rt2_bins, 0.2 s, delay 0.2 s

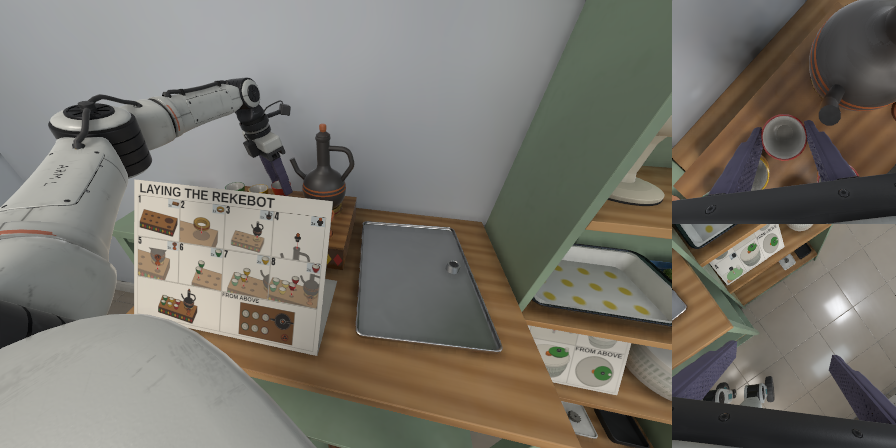R 365 -321 316, 25 -7 -97, -26 -97 0, 128. L 536 605 149, 24 -4 -97, -19 -98 0, 57. Base. Head 40 37. Camera 137 56 497, 61 52 -60, 65 -76 0

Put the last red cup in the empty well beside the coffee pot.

0 128 128 128 128 128 128 0 128 128 123 128 128 128 162 128 128 128 128 128
